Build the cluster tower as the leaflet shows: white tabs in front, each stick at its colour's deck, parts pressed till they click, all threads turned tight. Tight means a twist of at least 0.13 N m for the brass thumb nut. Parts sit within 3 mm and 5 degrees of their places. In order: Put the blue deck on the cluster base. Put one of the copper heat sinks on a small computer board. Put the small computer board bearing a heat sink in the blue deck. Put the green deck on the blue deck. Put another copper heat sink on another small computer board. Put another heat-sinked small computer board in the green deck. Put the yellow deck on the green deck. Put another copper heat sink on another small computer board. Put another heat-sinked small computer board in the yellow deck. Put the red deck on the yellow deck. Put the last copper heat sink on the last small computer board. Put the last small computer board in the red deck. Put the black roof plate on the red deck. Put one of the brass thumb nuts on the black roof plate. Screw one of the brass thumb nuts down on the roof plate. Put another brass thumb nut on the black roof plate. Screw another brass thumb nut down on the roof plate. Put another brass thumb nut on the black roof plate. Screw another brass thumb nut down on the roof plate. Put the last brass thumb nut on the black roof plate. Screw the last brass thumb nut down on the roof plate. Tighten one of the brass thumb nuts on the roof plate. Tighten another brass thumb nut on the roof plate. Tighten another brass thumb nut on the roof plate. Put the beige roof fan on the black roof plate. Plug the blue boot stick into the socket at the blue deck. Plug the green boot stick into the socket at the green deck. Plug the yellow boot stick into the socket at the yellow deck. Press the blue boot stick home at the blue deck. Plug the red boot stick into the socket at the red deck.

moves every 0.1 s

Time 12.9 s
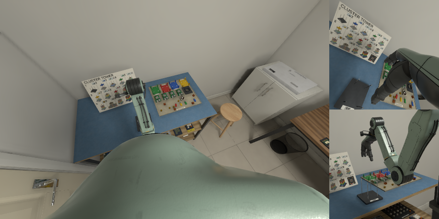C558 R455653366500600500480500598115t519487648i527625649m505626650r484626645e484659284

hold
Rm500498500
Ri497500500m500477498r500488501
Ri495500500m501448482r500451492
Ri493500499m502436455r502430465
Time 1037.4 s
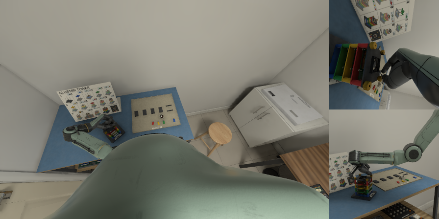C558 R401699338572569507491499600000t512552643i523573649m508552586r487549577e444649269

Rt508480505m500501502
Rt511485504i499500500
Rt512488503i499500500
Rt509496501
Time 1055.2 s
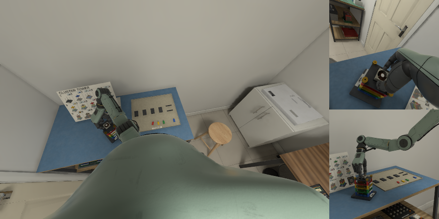C558 R387698336511599490430500428025t521525648i521584649m508554576r487551568e453639300

Rt499493500i498510500m500499507r500498507
Rt499495500i499507500m500500507r500497508
Rt499498500i499503500m500500507r500499507
Rm500499506r500499505
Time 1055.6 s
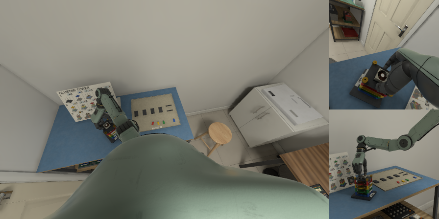C558 R387698336510599490431500428035t520519648i520593650m508553585r487549577e453639300

Rt500501500m500499505r500500503
hold
Rr500500501
Rm500500501
hold
R500499500
R500494500
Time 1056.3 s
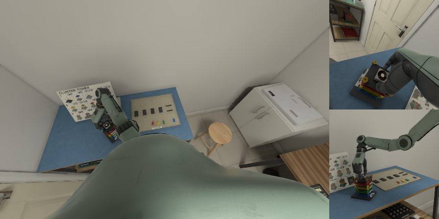C558 R387698336511599490431500428034t520520648i519593650m508552590r487548580e453639300

R500489501
R500488501
R500489501
R500493501
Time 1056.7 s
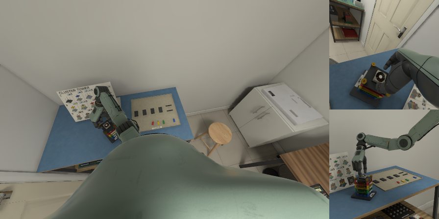C558 R387693336510599490430500428034t520520648i519593650m508552590r487548580e452638301

hold
hold
Rt500501500i500499500
Rt500505500i500495500
Rt499508500i500492500
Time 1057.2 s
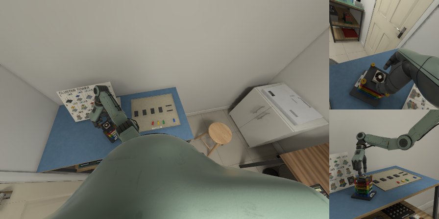C558 R387692336510599490430500428032t520521648i520591650m508552590r487548580e452638301

Rt500510500i501490500
Rt500510500i501489500
Rt500502500i499500500
Rt500505499i500493499m500500499r500500499
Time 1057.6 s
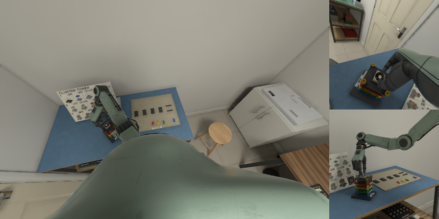C558 R387692336510599490431500428016t520532648i520580650m508552590r487548580e452638301

Rt500498500i500499500m500501500r500501500
Rt500502500i501496500r500500501
Rt500502501m500500501r500500501
Ri500498500
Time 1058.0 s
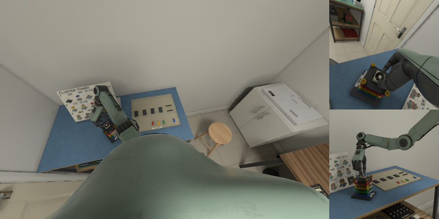C558 R387692336510599490431500428013t520533648i521578650m508553590r487548580e452638301

Rt500503499i500497499r500500499
Rt501514496i502486496m500500497r500500497
Rt500502500i500499500m500500499r500500499
Rt500507499i500495499m500500498r500500498
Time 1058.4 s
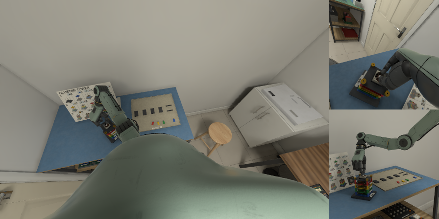C558 R387692336510599490431500428000t520542647i522569648m508552588r487549578e452638301

Rt499493502i499508502m500500502r500500502
hold
R500505500i499506502
R500510499501500500500
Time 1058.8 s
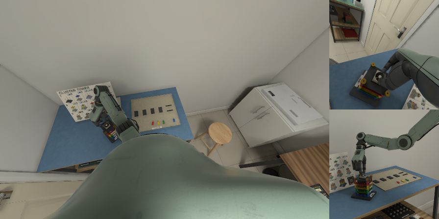C558 R387693336511599490431500428009t519536648i521576650m508552590r487548580e452638301

R500512499502500500500
R500511500503500499500
R501516500503500498500
R501521501503500498500t500501500
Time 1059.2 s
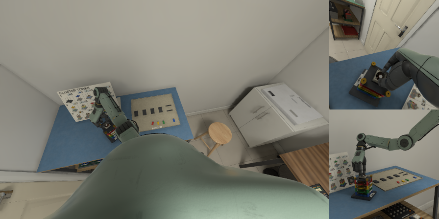C558 R386695337510599494431502428010t520535649i521575649m508552590r487549580e451639301

Ri499503501
R503520503
R503513503499501498500t500503500i499505502
R503505503498501499500t500504499i500501500m500500499r500500499
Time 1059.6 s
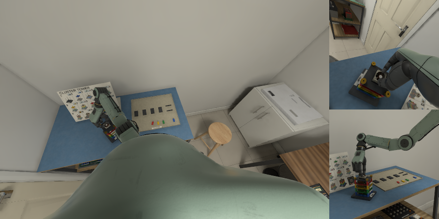C558 R386695337510599494431503428010t519535649i521575649m508552590r487549580e451639301

R502497503497500499500t500507498i500496499m500500497r500500497
R501491501497500500500t501508498i501493498m500499496r500500496
R500490500m500500496r500500496
R501494499t499495501i499504501m500500502r500500503
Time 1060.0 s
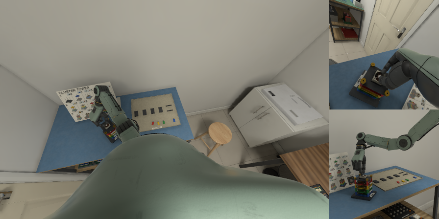C558 R387692336510599490431500428000t520542647i522571648m508552587r487549577e453638300

Rt499493502m500500503r500500504
hold
Rm500500501
hold
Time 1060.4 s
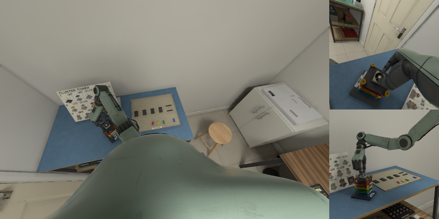C558 R387692336510599490431500428009t519536649i521576650m508552589r487549580e453638301

hold
hold
hold
R500497500
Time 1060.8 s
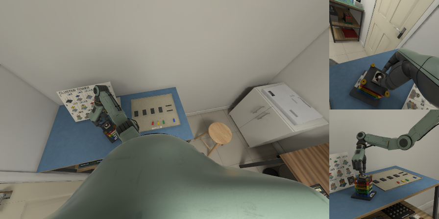C558 R387692336510599490431500428010t519536649i521576650m508552589r487549580e452638301

R500494500
R500495500
hold
hold
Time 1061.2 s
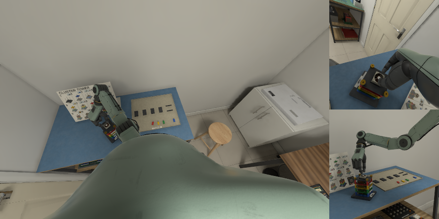C558 R387690336510599490431500428010t519536649i521576650m508552589r487549580e452638301

hold
Rt500498500i499503501
Rt500489502i499515503
Rt500472502i499532502
Rt500462500i499536499
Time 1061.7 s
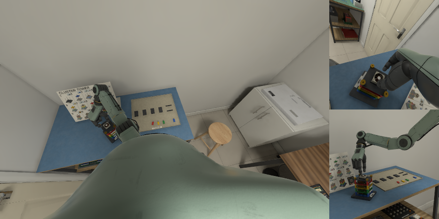C558 R387690336510599490431500428030t519523651i520593653m508552589r487549580e452638301

Rt501468498i500531496
Rt500477496i500518496
hold
hold
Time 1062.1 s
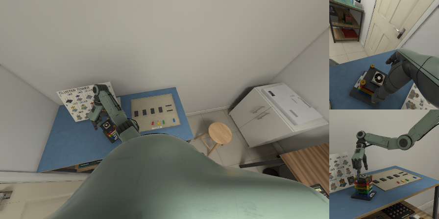C558 R387690336510599490431500428080t519488648i519623649m508552589r487549580e453638301

hold
hold
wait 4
R511500503499508499500t500509502i500496501
R521500505499515499500t500512502i500493501
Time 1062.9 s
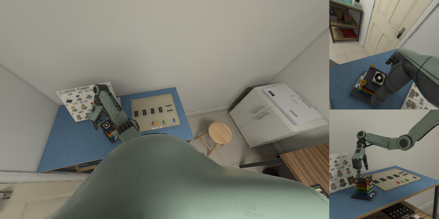C558 R389690337510599489427500431079t519489648i519620650m508552589r487549580e455640300

R526500505498518499500t500514501i500491500
R527499505498519499500t500511500i500495499
R527500506498519499500t500509499i500497498
R526501505498519499500t500509499i500496499
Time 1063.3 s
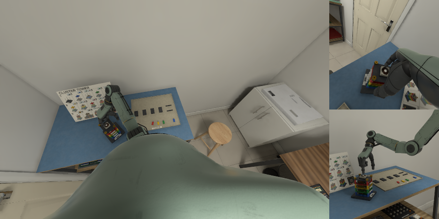C558 R400690339508598484411500455057t519505649i520609650m508552589r487549580e465649295

R525501505498519499500t501508496i500493500
R526501505498518498500t501510489i500490495
R527500506498518498500t502511482i500489489
R526500506498519499500t501507487i501491485
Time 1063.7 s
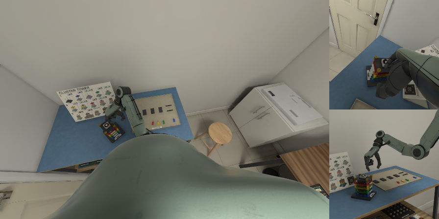C558 R410690341505598480402500479040t520517641i520599647m508552589r487549580e475655289

R526500505498519499500t501505491i502492486
R526501505498518498500t501506497i502492492
R526501505498518498500t501509498i502491496
R526500505498519499500t500509499i501490499
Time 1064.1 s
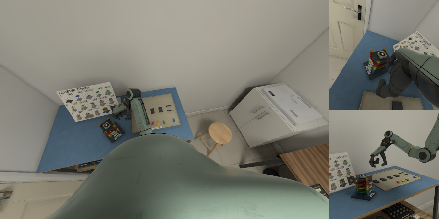C558 R423690343499597476401502511023t522527629i522586631m508552589r487549580e483660282

R526500505499519499500i501490500
R526501505499518498500i501495500
R526501505498518498500t500505500i500496500
R526502505498519499500t500497500i500497499
